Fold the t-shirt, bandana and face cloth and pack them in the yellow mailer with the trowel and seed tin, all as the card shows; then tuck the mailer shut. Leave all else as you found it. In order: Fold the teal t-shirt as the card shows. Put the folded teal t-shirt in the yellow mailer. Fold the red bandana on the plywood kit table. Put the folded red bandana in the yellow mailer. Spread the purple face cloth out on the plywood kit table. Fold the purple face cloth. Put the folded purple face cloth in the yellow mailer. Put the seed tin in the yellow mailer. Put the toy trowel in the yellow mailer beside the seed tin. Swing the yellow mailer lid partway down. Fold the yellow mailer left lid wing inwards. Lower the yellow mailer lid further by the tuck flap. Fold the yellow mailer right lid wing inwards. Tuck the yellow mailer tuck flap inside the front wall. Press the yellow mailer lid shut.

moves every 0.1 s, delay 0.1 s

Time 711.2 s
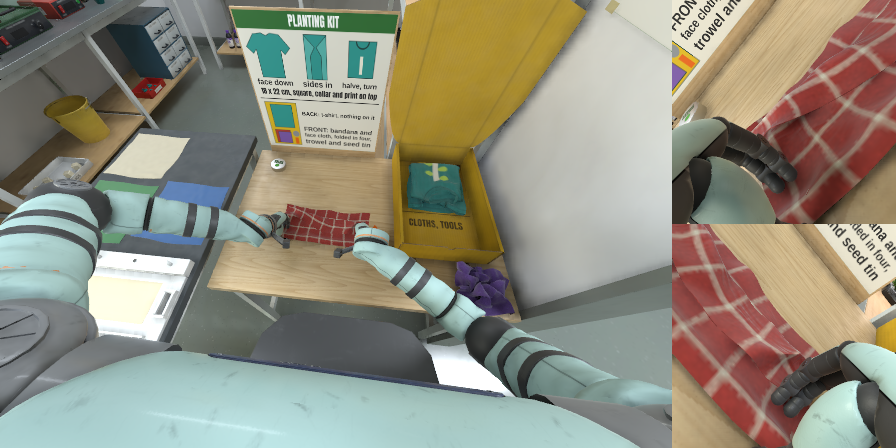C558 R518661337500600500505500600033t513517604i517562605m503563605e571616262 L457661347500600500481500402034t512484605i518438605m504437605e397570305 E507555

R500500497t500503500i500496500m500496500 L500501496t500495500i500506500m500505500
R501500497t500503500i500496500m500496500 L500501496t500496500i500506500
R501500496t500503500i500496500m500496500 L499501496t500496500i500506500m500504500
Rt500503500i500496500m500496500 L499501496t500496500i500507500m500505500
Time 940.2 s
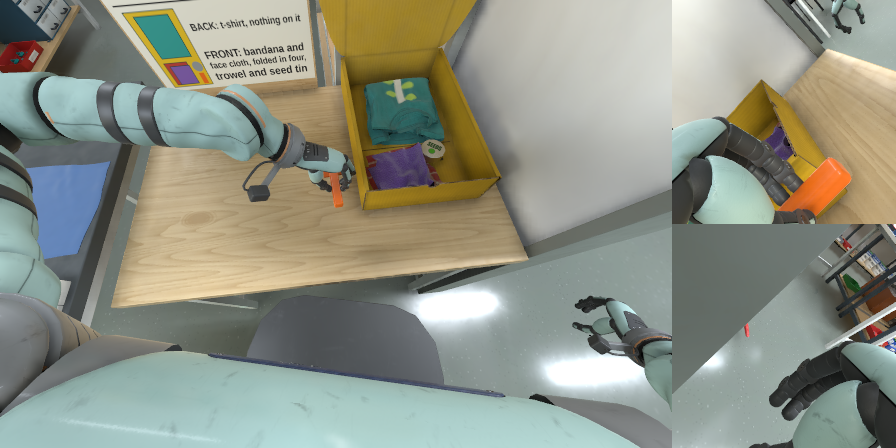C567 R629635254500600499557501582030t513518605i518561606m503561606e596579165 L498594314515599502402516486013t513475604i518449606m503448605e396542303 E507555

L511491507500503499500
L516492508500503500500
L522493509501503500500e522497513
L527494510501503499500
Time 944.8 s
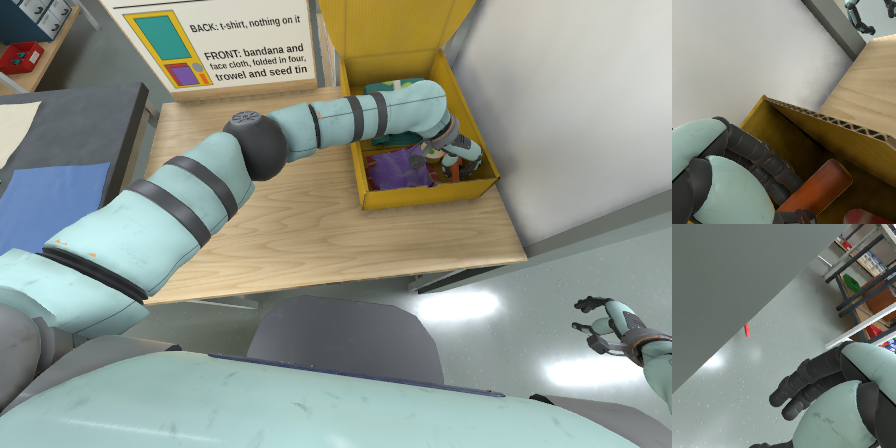C567 R628636255500600499557501582030t513518605i518561606m503561606e595580165 L566611331519598497403519515014t513475604i518449605m504449605e470563309 E507555

L499504499
L499504499
L499504499
L499504499
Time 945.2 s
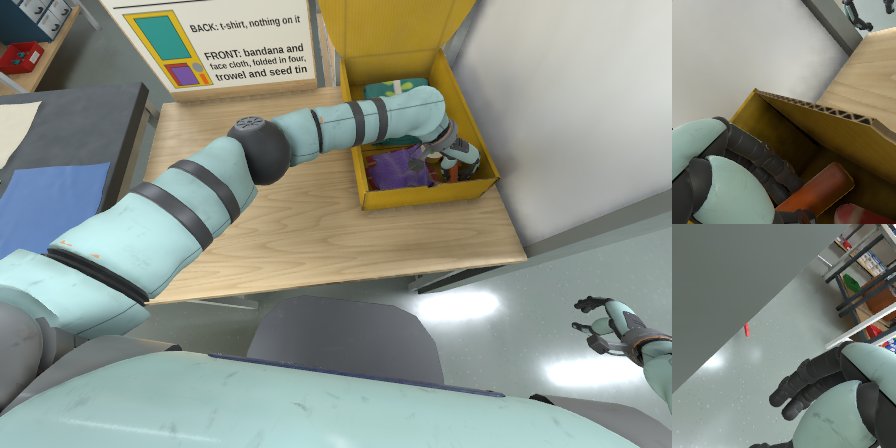C567 R628636255500600499557501582030t513518605i518561606m503561606e595580165 L567614331519598497403519515014t513475604i518449605m504449605e470564308 E507555

L499503499
L499501499
L499500499
hold
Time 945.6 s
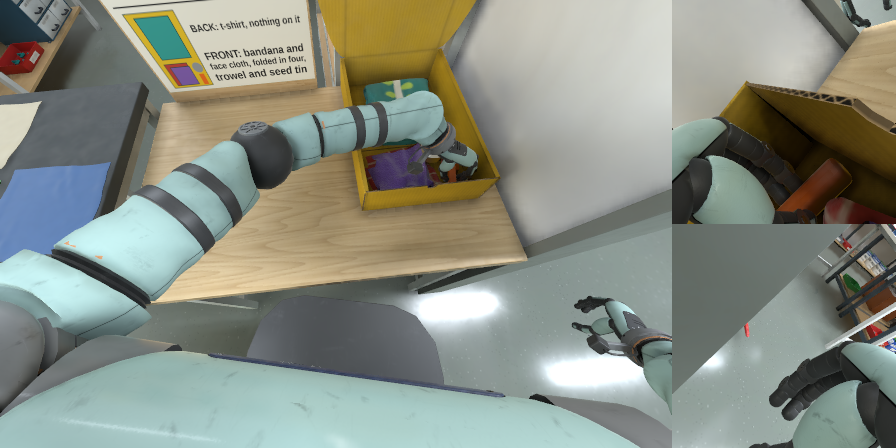C567 R628636255500600499557501582030t513518605i518561606m503561606e595580165 L567616331519598497403519515014t513475604i518449606m504449605e471566308 E507555

hold
Lt500493498i500506498m500503499
Lt500498500i500502500m500501500
Lt500501500i500499500m500499500
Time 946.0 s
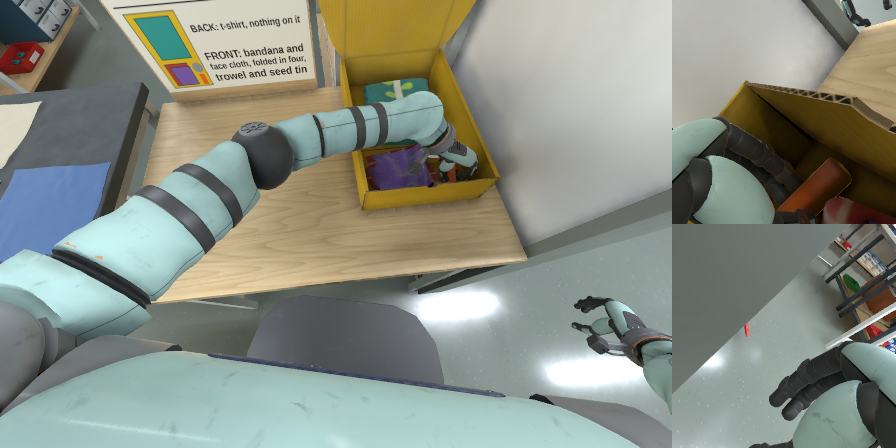C567 R628636255500600499557501582030t513518605i518561606m503561606e595580165 L567616331519598497403519515014t513475604i518449606m504448605e471566308 E507555

Lt500502500i500499500m500499500
Lt500502500i500498500m500498500
Lt500502500i500498500m500498500
Lt500503500i500497500m500497500
Lt500502500i500495500m500497500
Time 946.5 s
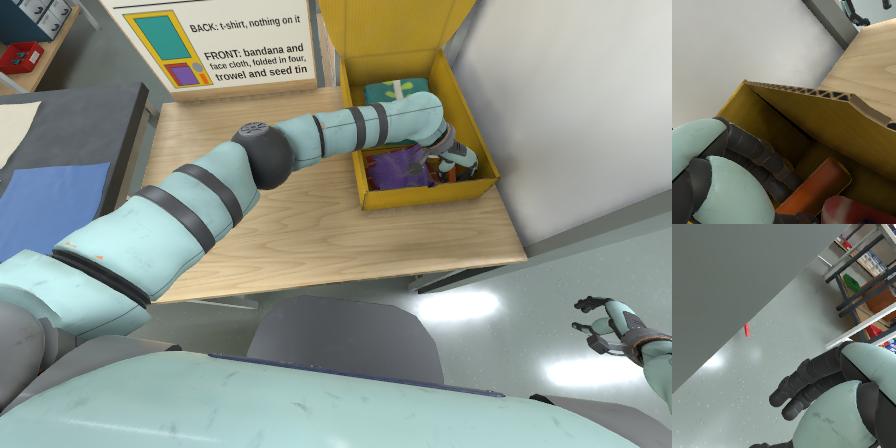C567 R628636255500600499557501582030t513518605i518561606m503561606e595580165 L567616331519598497403519515019t513477604i518446606m504446605e471566308 E507555

Li500496499m500497500
hold
L498498499
hold
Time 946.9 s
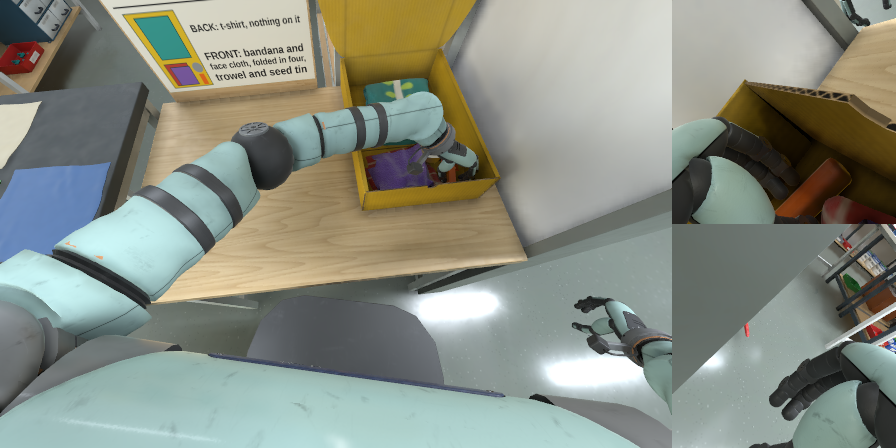C567 R628636255500600499557501582030t513518605i518561606m503561606e595580165 L567616331519598497403519515024t513479604i518442605m504442605e471566308 E507555

L498498499
L498497499
L498497499i500501500
L498495499
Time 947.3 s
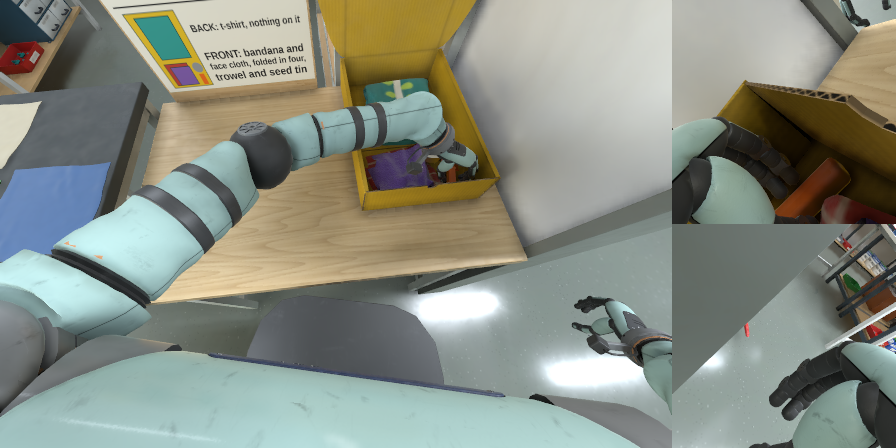C567 R628636255500600499557501582030t513518605i518561606m503561606e595580165 L566616331519598497403519515025t513479604i518441605m504442605e470566308 E507555

L498493499
L498490499
L498487499
L498486499
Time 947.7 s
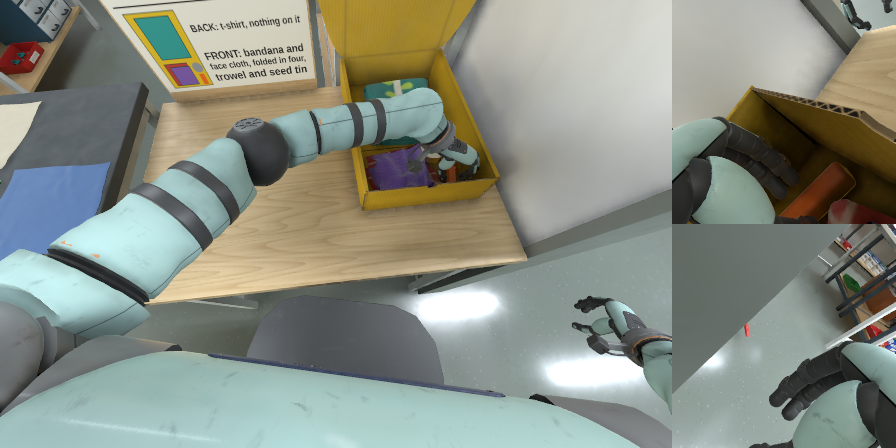C567 R628636255500600499557501582030t513518605i518561606m503561606e595580165 L566614331519598497403519515024t513479604i518442605m504442605e469564309 E507555

L498485499
L497484499
L496484499
L497487499e497491504
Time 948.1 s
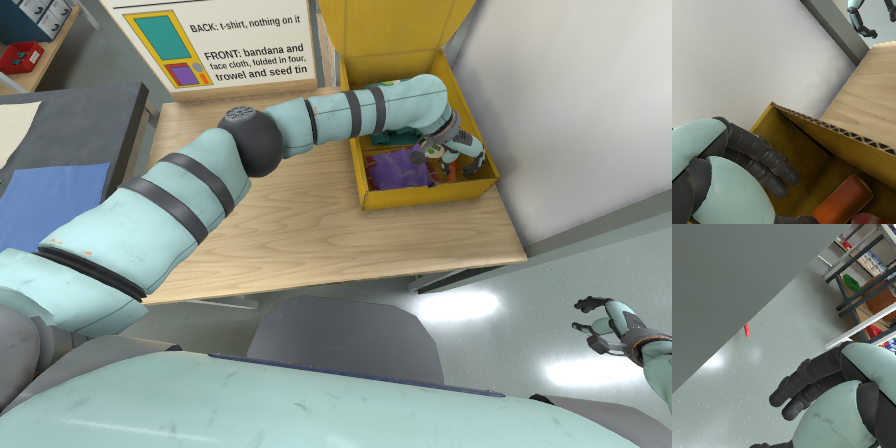C567 R628636255500600499557501582030t513518605i518561606m503561606e595580165 L565608331519598497403519515024t513479604i518442605m504442605e468561310 E507555

L497490499e499492503
L498494499
L499496499
hold
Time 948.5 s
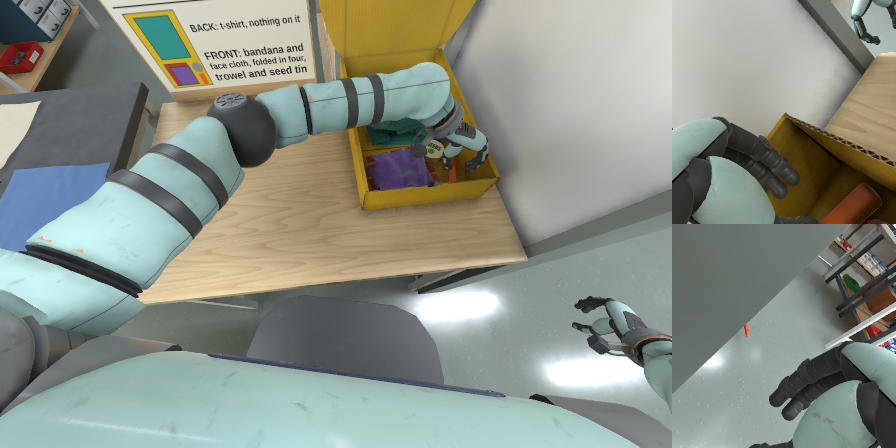C567 R628636255500600499557501582030t513518605i518561606m503561606e595580165 L565604331519598497403519515024t513479604i518442605m504442605e466558312 E507555

hold
L495493499500498500500
L492487499500497499500
L489483500500497499500
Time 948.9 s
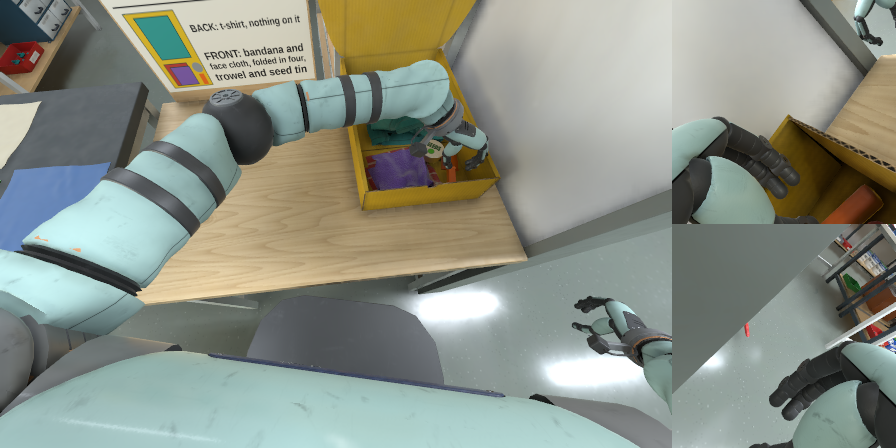C567 R628636255500600499557501582030t513518605i518561606m503561606e595580165 L563602331519598497403519513024t513479604i518442605m504442605e465557312 E507555

L487481500500496500500
L485480500500496499500
L483479500500495499500
L479480501500494499500
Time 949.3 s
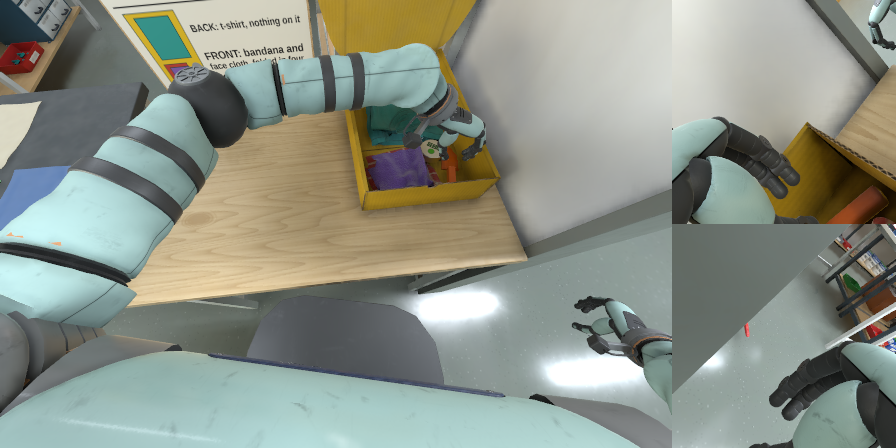C567 R628636255500600499557501582030t513518605i518561606m503561606e595580165 L558594331521598499402521507024t513479604i518442605m504442605e458552316 E507555

L476483501500493498500
L473485501500493497500
L470485502500492497500e467485502
L466485502500491497500e464483500
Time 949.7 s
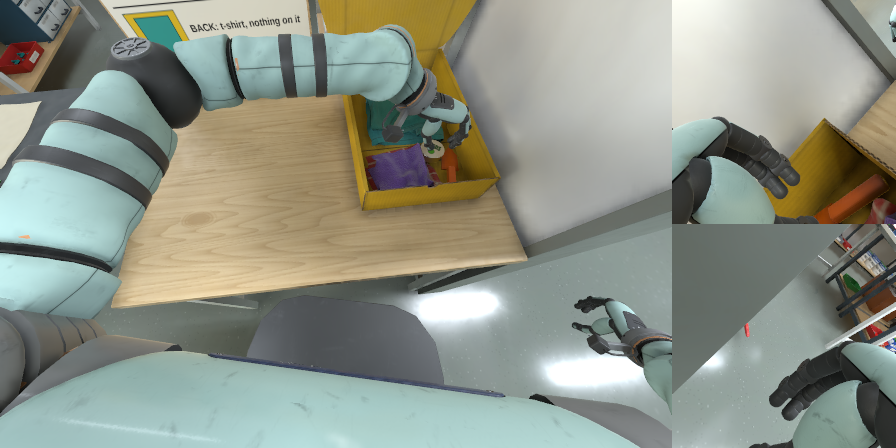C567 R628636255500600499557501582030t513518605i518561606m503561606e595580165 L549588332524597501403524498024t513479604i518442605m504442605e445546318 E507555

L464486502500491497500
L462487503500491497500
L460488504500491497500
L459488504500490497500
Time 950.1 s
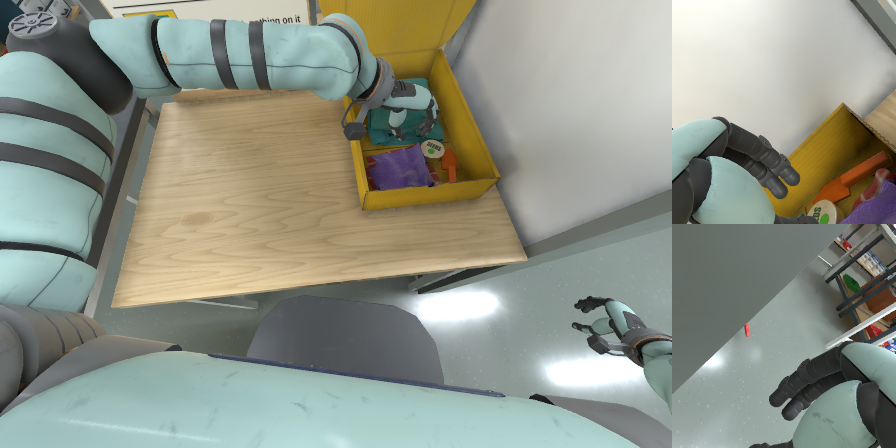C567 R628636255500600499557501582030t513518605i518561606m503561606e595580165 L532581334529596506406529482024t513479604i518442605m504442605e427539317 E507555

L458489505500490497500
L459488505501490497500
L460489505501490497500
L461489505501490497500
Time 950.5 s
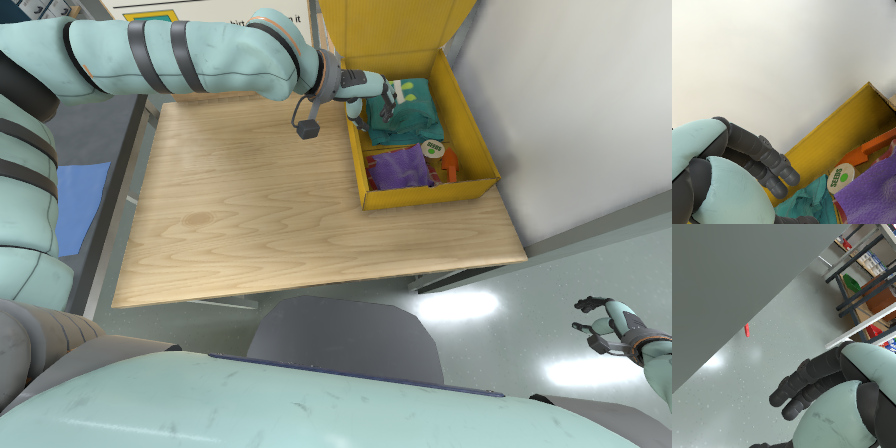C567 R629636255500600499557501582030t513518605i518561606m503561606e595580165 L514576337532594512412534468024t513479604i518442605m504442605e409537311 E507555

L462489505502490496500
L463490506502490496500
L465491507502490497500
L467491507502490498500
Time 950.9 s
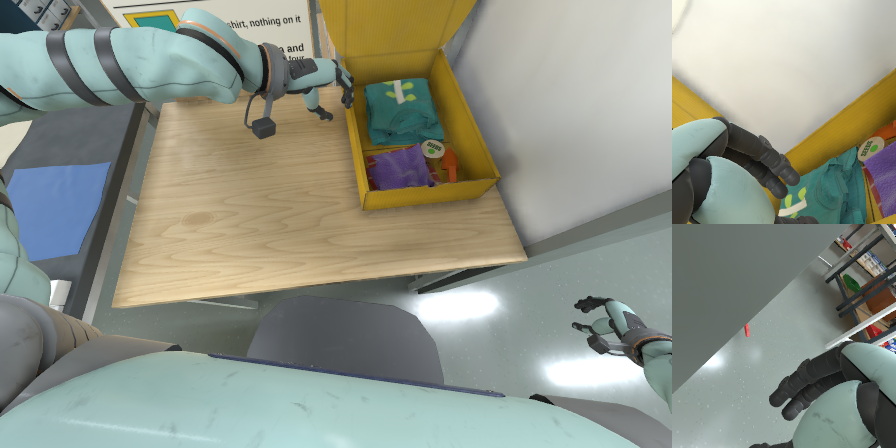C567 R629636255500600499557501582030t513518605i518561606m503561606e596580165 L499573340535592519419540457024t513479604i518442605m504442605e394536301 E507555

L468492506502491497500
L470493506502492497500
L472493506502492498500
L474493505502492498500
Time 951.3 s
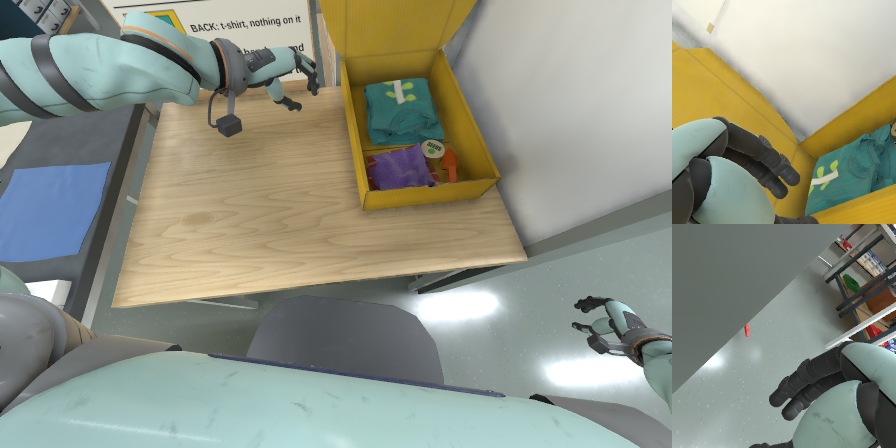C567 R629636255500600499557501582030t513518605i518561606m503561606e596580166 L483569344536589528429545446024t513479604i518442605m504442605e384535292 E507555

L476494505501493498500
L479495505501494498500
L482496504501495498500
L485496503501496498500
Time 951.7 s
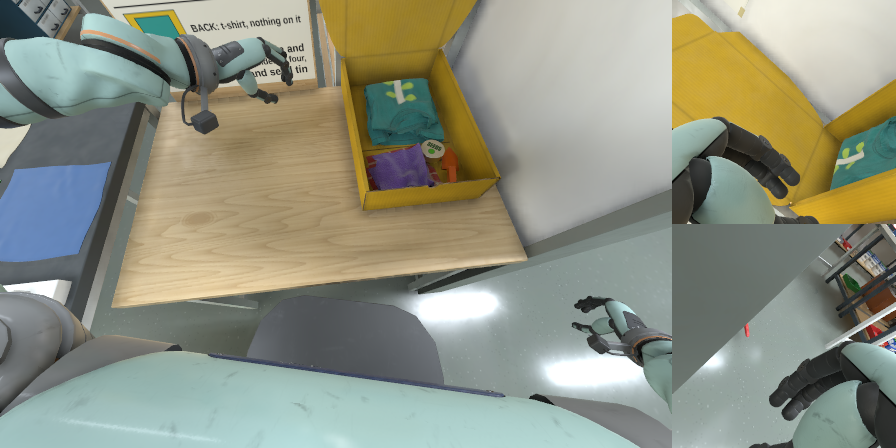C567 R629636255500600499557501582030t513518605i518561606m503561606e596580166 L473567347536587533436548440024t513479604i518442605m504442605e379533284 E507555

L488497503501496499500
L493498501
L498498500
hold
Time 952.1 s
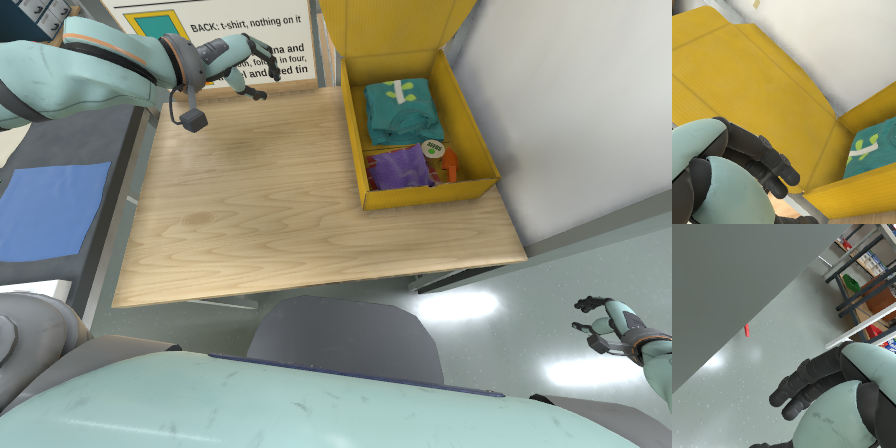C567 R629636255500600499557501582030t513518605i518561606m503561606e596580166 L469566348535587535439550438024t513479604i518442605m504442605e377532280 E507555

hold
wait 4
L501499499
hold
hold
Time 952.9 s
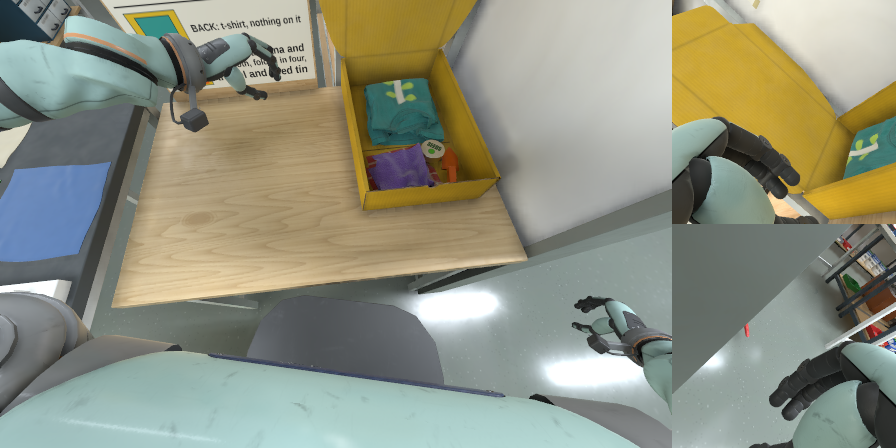C567 R629636255500600499557501582030t513518605i518561606m503561606e596580166 L469566348535587535439550438024t513479604i518442605m504442605e377532280 E507555

hold
R500497499 L499496498
R500493499e503493499 L499492498501500500500e500495498
R499487500501500500500e504488499 L500486498e500492498
R499482499e503485499 L500481498e501488498
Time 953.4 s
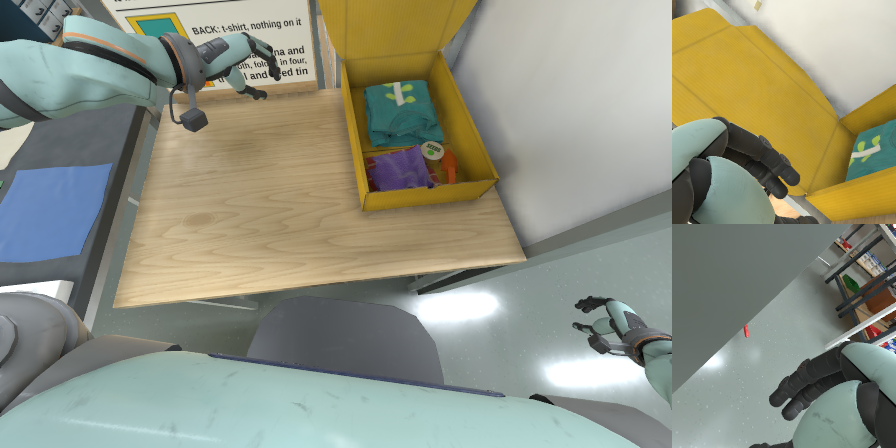C567 R629635256500600499557501582030t513518605i518561606m503561606e596580166 L469566349535586536439550439024t513479604i518442605m504442605e377533281 E507555

R500479498e504483499 L500478498e501485497
R500475499e506480499 L499473499e501482497
R500474500e506480499 L500474499e502482497
R500476500e504481499 L500476500e502482497
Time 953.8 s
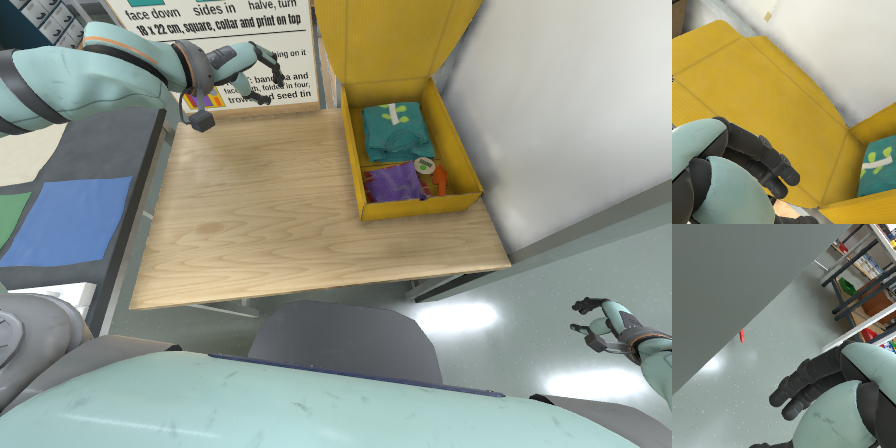C564 R629636261500600500557500582030t513518605i518561606m503561606e599582171 L470566354535586536439550439024t513479604i518442605m504442605e378536285 E507555

R500478499e502482499 L500478499e502482497
R500477499e503481499 L499477499501500500500e501481497
R500477499e503481499 L499477499e502481497
R500478499e502482499 L500479500e502482498
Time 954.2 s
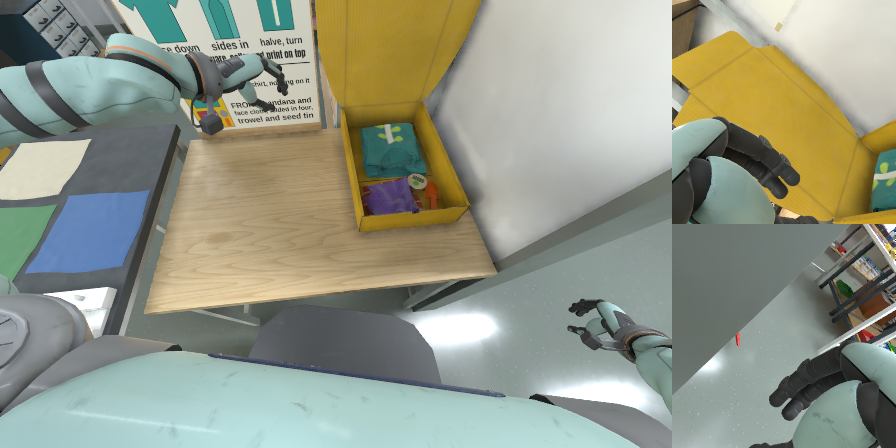C562 R630637267500600500557500582030t513518605i518561606m503561606e601585176 L470567360535586536439551439024t513479604i518442605m504442605e379539289 E507555

R499479500e502482499 L500479500e502482498
R499479500e502482499 L500478499e502482498
R500478499e502482499 L499479499e501482498
R500480499e501483499 L499481499e501483498
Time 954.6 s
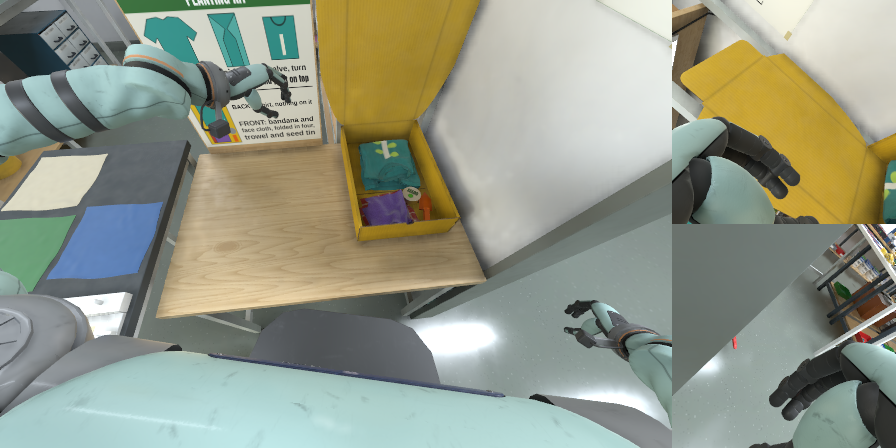C559 R630638271500600500557500582030t513518605i518561606m503561606e603587180 L471568364535586536439551439024t513479604i518442605m504442605e381541293 E507555

R500480499e502482500 L500480499e502483499
R500479499e502481500 L500480499e502483499
R500480499e501482500 L500480500499500500500e502483499
R499480499e501482500 L499480500e502483499
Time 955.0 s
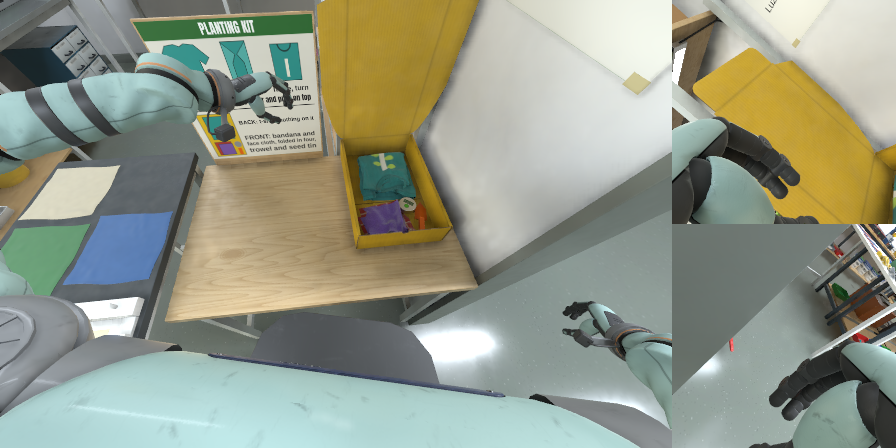C558 R631639274500600500557500582030t513518605i518561606m503561606e604589183 L471569368535586536439551439024t513479604i518442605m504442605e382543295 E507555

R499480499e501482500 L499481500e501484498
R500481499e501482500 L500482499e501485499
R500484500e501483501 L500484499e501486499
R500489500e500486501 L500489500e501490499
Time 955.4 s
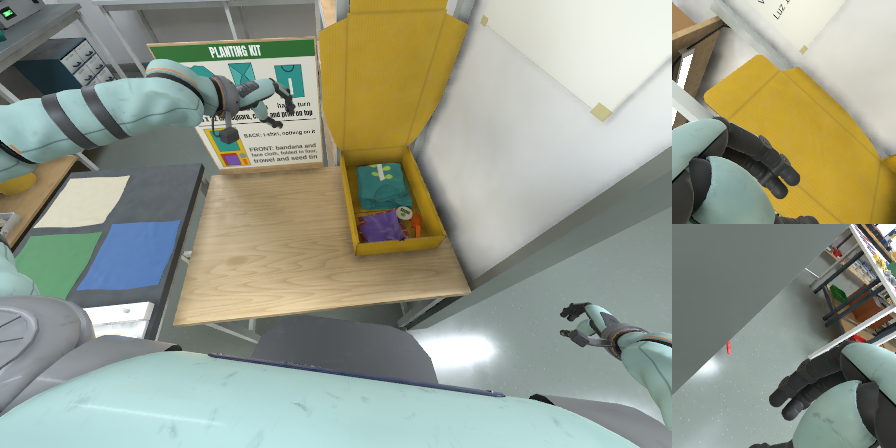C557 R631640277500600500557500582030t513518605i518561606m503561606e605590185 L472571370535586536439550439024t513479604i518442605m504442605e383545297 E507555

R499494499e500492501 Le501497500
Re500498500 L499498500
R500498500
hold
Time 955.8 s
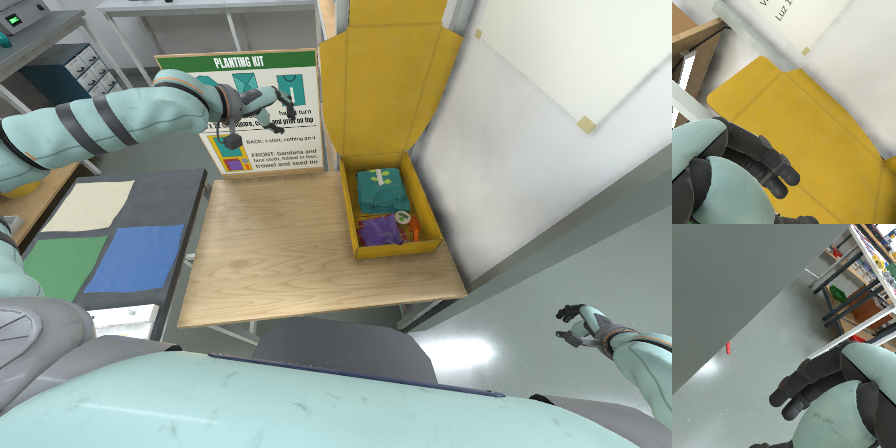C556 R631642278500600500557500582030t513518605i518561606m503561606e604589186 L472573371535587535439550438024t513479604i518442605m504442605e383546298 E507555

hold
R495499499499498500500
R489501498499497500500t500494500i500505500m500506500
R486502498500496500500t500489500i500511500m500511500
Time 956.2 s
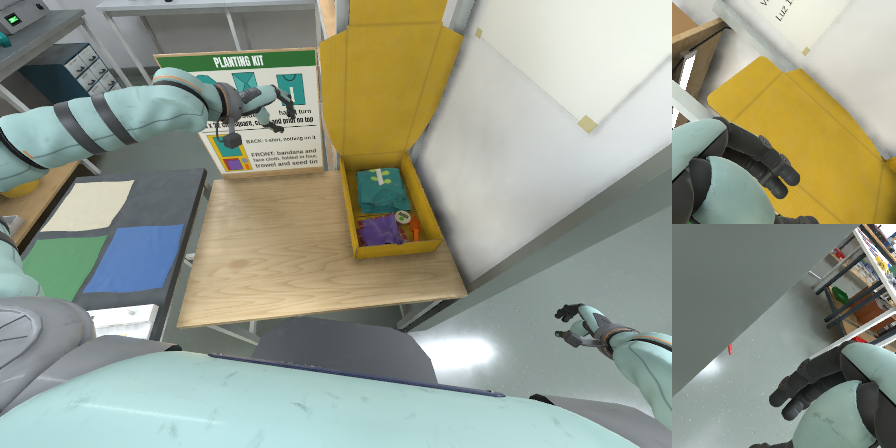C556 R630642277500600499555501583031t513518605i518561606m503561606e605589186 L472573371535587536439550438024t513479604i518442605m504442605e383546298 E507555

R484502499501496500500t500486500i500514500m500513500
R483502499500496500500
R481502500500495500500
R479503501500494500500 L500498499
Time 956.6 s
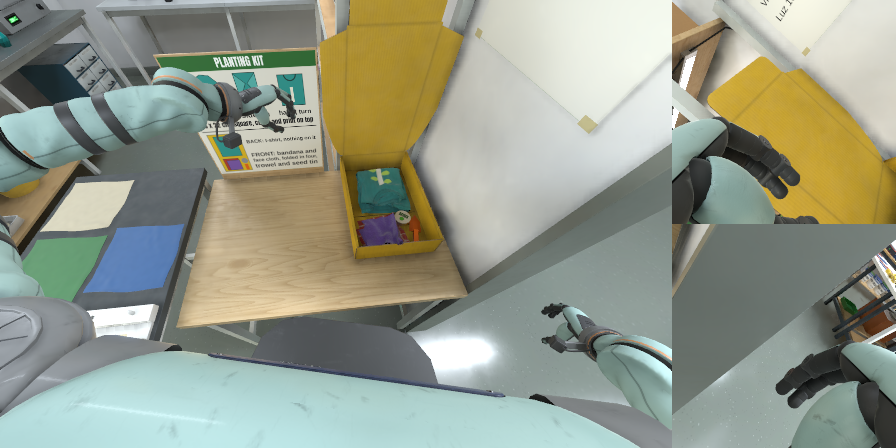C556 R623644277500600499550501587058t512504605i518575606m503574606e602590185 L472573371535587536439550438024t513479604i518442605m504442605e383546298 E507555

R478502502500494500500
R478501503500494500500
R476502503500493501500
R475501504501492501500
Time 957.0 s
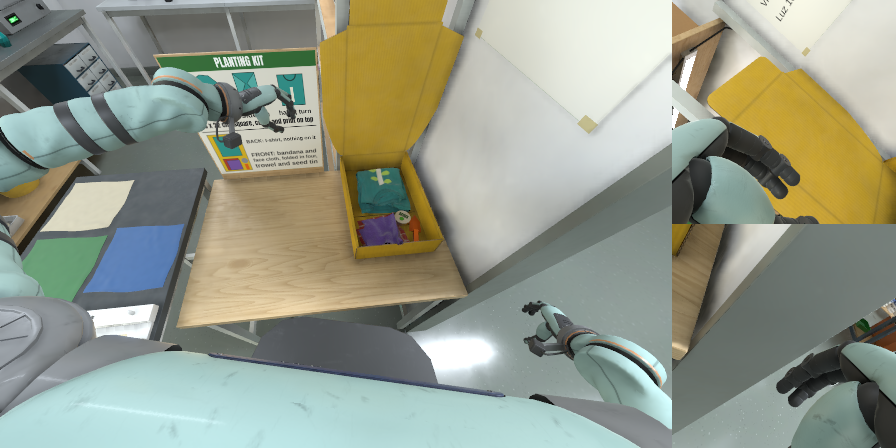C556 R613646278501600499542501591060t512503605i518576606m503575606e600592184 L472573371535587536439550438024t513479604i518442605m504442605e383546298 E507555

R475500505501492500500
R475500507500492500500
R475500508500492501500
R475499509500491501500
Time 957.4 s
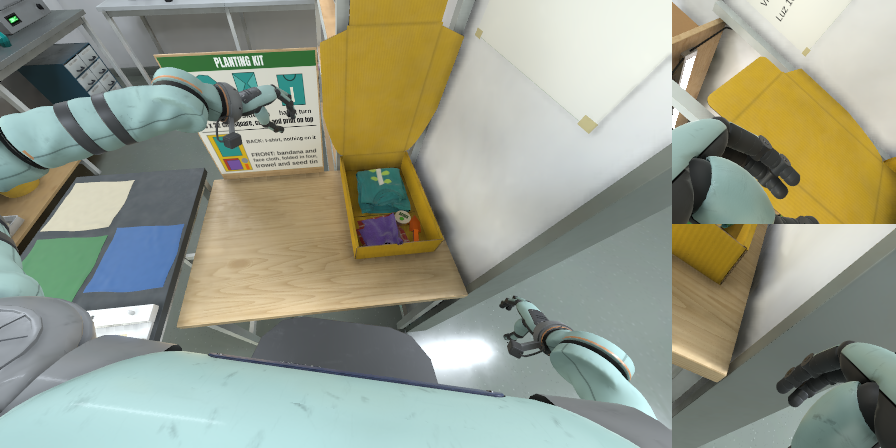C556 R602647281501600500530500595060t512503605i518576606m503575606e599594186 L472573371535586536439550438024t513479604i518442605m504442605e383546298 E507555

R475498510500491500500
R475498512502493500500
R476497513503495500500
R475493517504497499500
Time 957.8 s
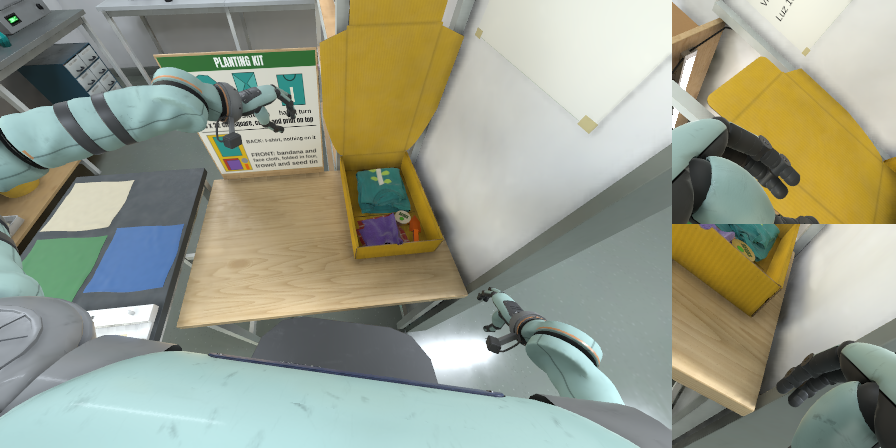C556 R590647287501600501519498598060t512503605i518576606m503575606e598598190 L472573371535587536439550438024t513479604i518442605m504442605e383546298 E507555

R474489522505499499500
R474486526506499500500
R475484529506499500500
R477482530506499499500
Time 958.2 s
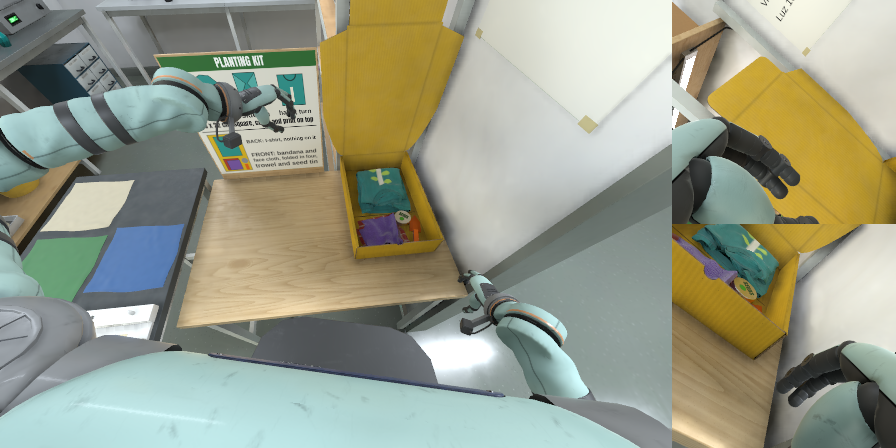C556 R579642297502600509516491598060t512503605i518576606m503575606e592607197 L472573371535586536439550438024t513479604i518442605m504442605e383546298 E507555

R479481531506499499500
R483480531506499499500
R486480529506499500500
R489480526507500500500
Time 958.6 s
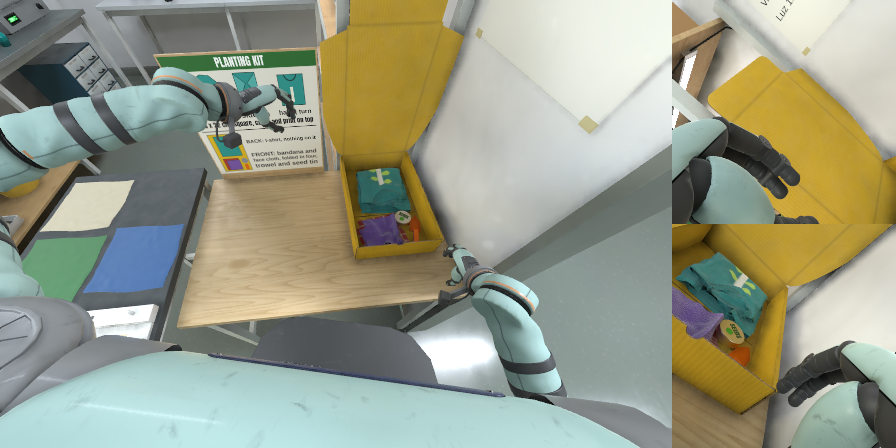C556 R570634312504598518515482597060t512503605i518576606m503575606e586616211 L472573371535587536439550438024t513479604i518442605m504442605e383546298 E507555

R492480524508500499500
R494480523509500498500
R494480522509501498500
R494480521509501499500
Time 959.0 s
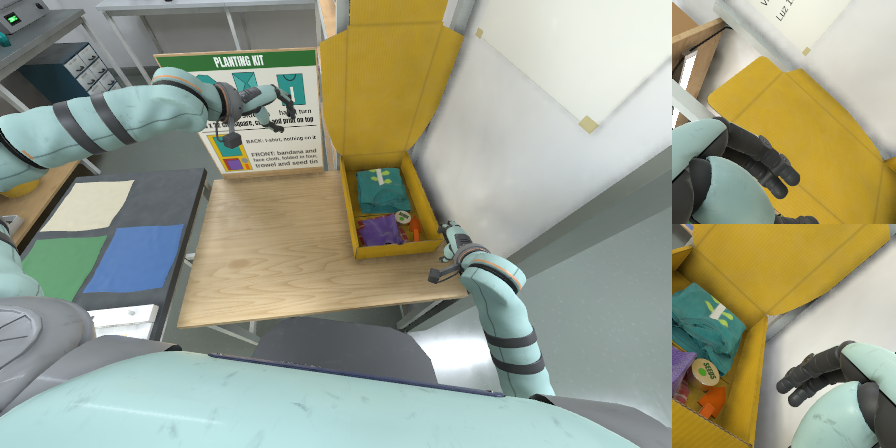C556 R567626323506595529514470594060t512503605i518576606m503575606e583619222 L472573371535587536439550438024t513479604i518442605m504442605e383546298 E507555

R495479520509500499500
R496478520509500499500
R496479519508500499500
R496480517507501499500
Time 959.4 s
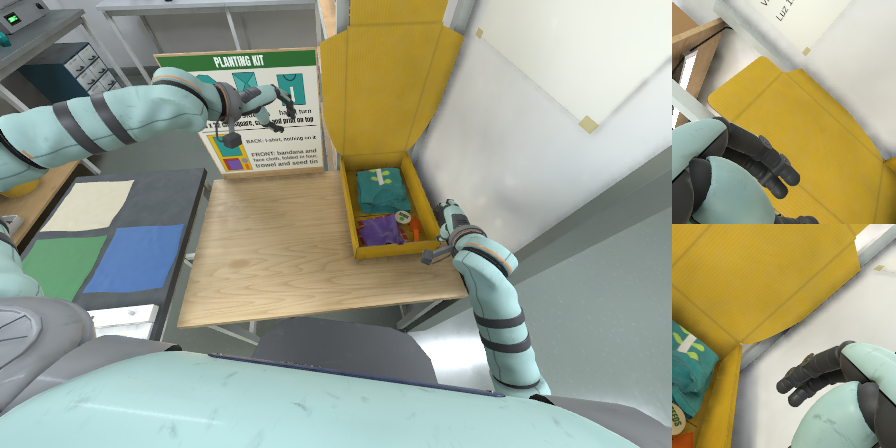C556 R564617333507591541514458590060t512503605i518576606m503575606e581621231 L472573371535586536439550438024t513479604i518442605m504442605e383546298 E507555

R497479516507501499500
R497479515507500499500
R498480514507500499500e502498516
R498482513507501499500e502497515
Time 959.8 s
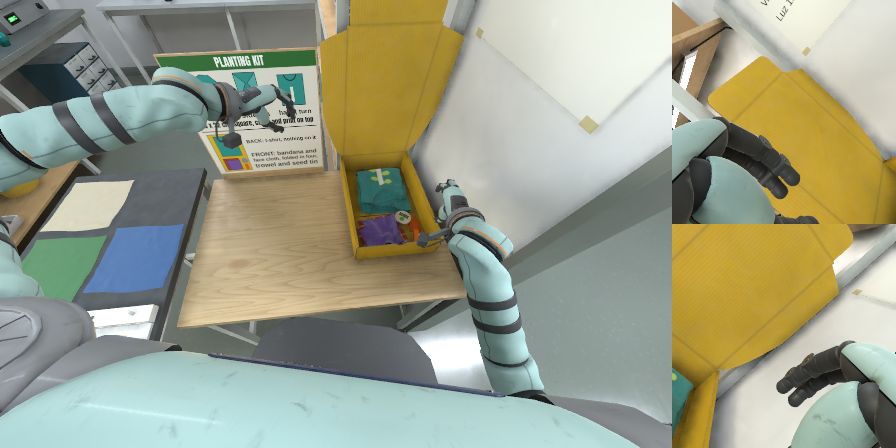C556 R563609340509587549514450585060t512503605i518576606m503575606e579621239 L472573371535586536439550438024t513479604i518442605m504442605e383546297 E507555

R499483512506501499500
R499483511505500499500
R499484510505500499500
R499485508505500499500
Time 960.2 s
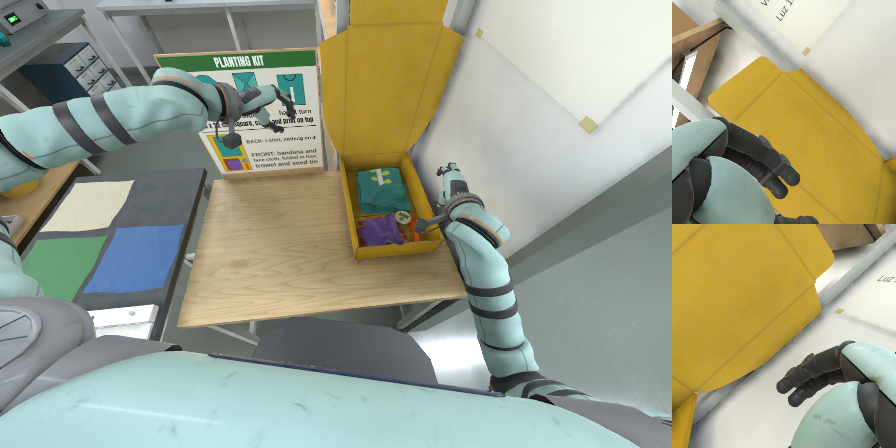C556 R562601347511581557514442580060t513503605i518576606m503575606e579620246 L472573371535586536439550438024t513479604i518442605m504442605e383546297 E507555

R499486507504500499500
R500488506504500500500
R500490505503500500500
R500494502502500500500
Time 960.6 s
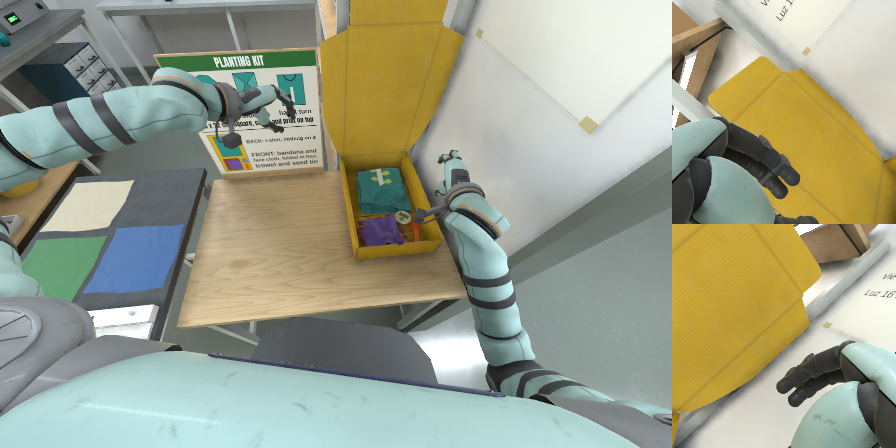C556 R562595351512578562513437576060t512503605i518576606m503575606e579619250 L472573371535586536439550438024t513479604i518442605m504442605e383546297 E507555

hold
hold
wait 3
R502499499
hold
